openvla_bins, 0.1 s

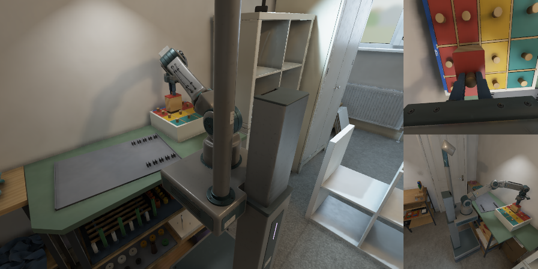R -189 -273 1321, 2 88 48, 65 35 -67, 19. Base. Camera 617, -2 -88 -48

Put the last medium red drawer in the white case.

128 131 130 128 128 128 0 128 128 128
